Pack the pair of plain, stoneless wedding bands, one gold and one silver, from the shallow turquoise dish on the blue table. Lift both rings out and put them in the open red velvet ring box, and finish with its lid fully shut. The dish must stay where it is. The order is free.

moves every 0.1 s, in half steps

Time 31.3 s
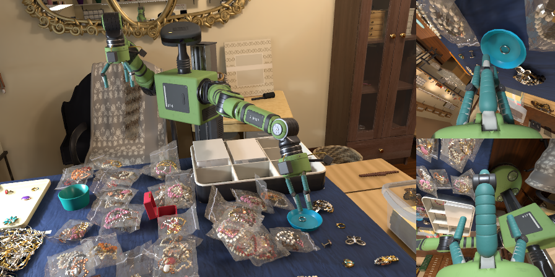C522 R413568570500600500420500560102e406545630 L559637458517584448474555579022e513586547

hold
L500506504504500500500
L497512510506500503511
L494524518512500503500
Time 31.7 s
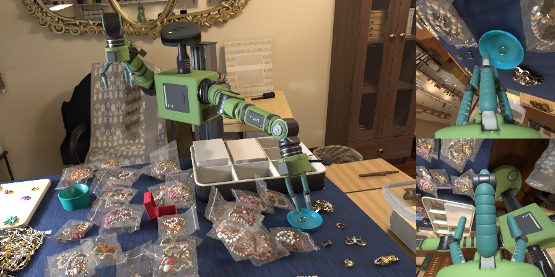C522 R413568570500600500420500560102e406545630 L559638459517585450473553581032e513586547

L494530521514500505500
L494528521514500503500
L496522518510500503500
L497512510506500503500
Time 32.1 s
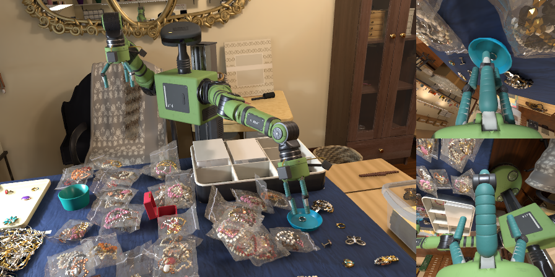C522 R413568570500600500420500560102e406545630 L558643462515589456472546584033e513588547

L498506504
hold
hold
hold
L503506490
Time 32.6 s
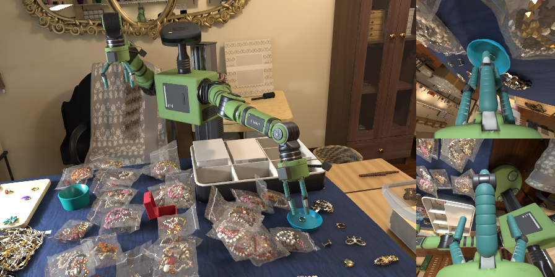C522 R413568570500600500420500560102e406545630 L558643462514589457472546584033e514588547

L508514485
L508520485
L507520493
L500514498
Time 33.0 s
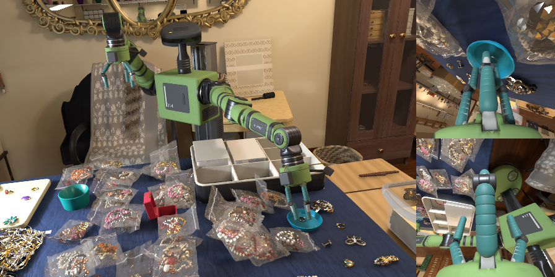C522 R413568570500600500420500560102e406545630 L559646460514589457472545585033e520592547

L500510500
L498508500
L500508500
hold
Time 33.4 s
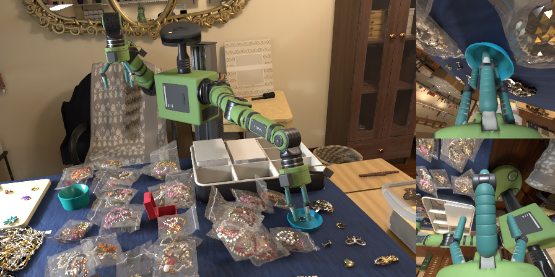C522 R413567570500600500420500560102e406545630 L559647460514589457472546584033e520593547

hold
hold
L502504500500500500490
hold
hold
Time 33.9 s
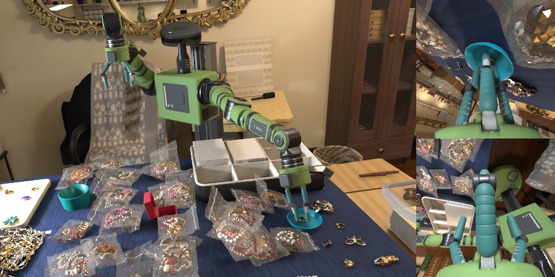C522 R413568570500600500420500560102e406545630 L559648460514589456472546584025e519593547

hold
L500500498
L500494500
L498480502
L495460508
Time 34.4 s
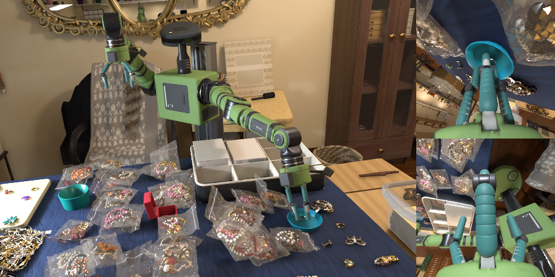C522 R413568570500600500420500560102e406545630 L559646460514589457472546584025e519592547

L493446511
L492448515
L497462512
L499480506
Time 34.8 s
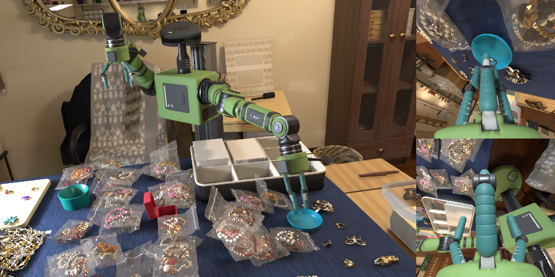C522 R413568570500600500420500560102e406545630 L558638463514589456472546584025e513585547

hold
hold
hold
L494490501502498500500
L488476503502496502500
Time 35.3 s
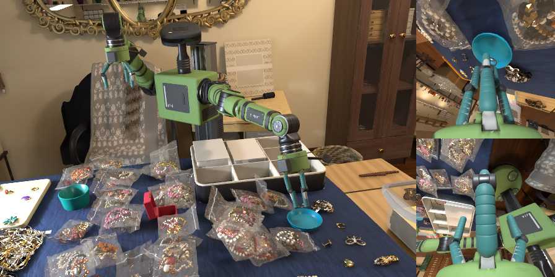C522 R413568570500600500420500560102e406545630 L558637463514589457472546584025e513585547

L474452501502494504500
L461430504499492506500
L443418504501488506500
L431416507501484508500
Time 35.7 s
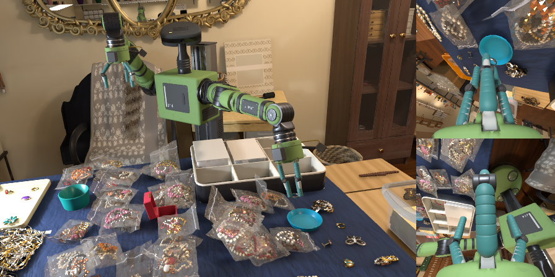C522 R413568570500600500420500560102e406545630 L552627463514590458467544583025e509579548

L415432508503480510500
L403452508503478512500
L389474509505476515500
L380488510504472517500
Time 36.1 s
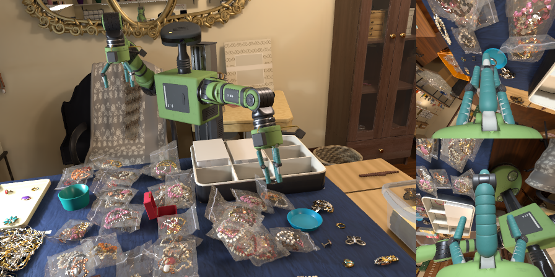C522 R413568570500600500420500560102e406545630 L536617465513591461453540579025e498573549

L374498511504472517500
L374502513504470517500
L372502513504472517500
L374500511504470519500
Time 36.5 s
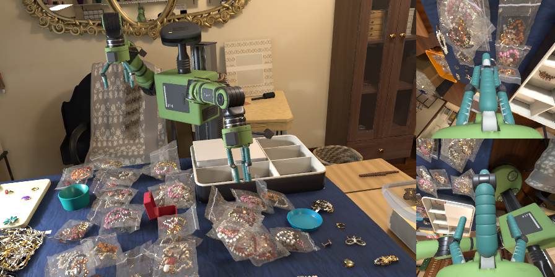C522 R413568570500600500420500560102e406545630 L514616467510593465436533570025e484573552

L374500511504472519500
L374500511504472519500
L374500511504472517500
L374500511504472517500
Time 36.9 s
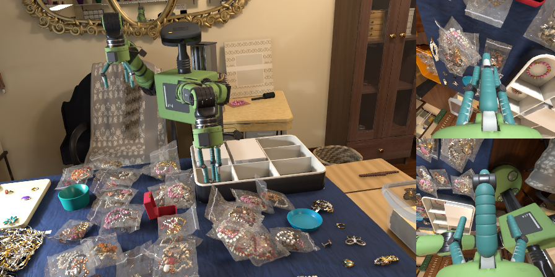C522 R413568570500600500420500560102e406545630 L492616470506595469422524558025e475574555

L376506512504472517500
L378512512502472516500
L388522511502474516500
L402526510503478514500
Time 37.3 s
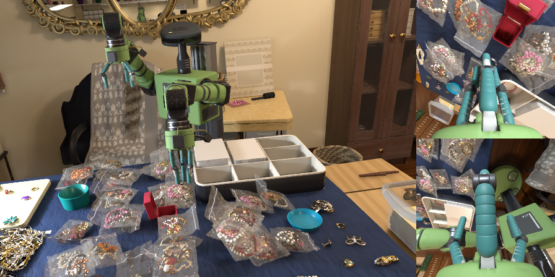C522 R413568570500600500420500560102e406545630 L471618472502596471412515544025e470576557

L429526507503484510500
L453522505501490508500
L476512502500494504500
L490506501
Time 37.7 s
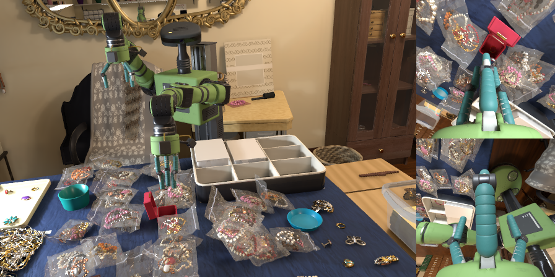C522 R413568570500600500420500560102e406545630 L460622473499596472408510537025e468578558

hold
hold
hold
L498510498
L497522494
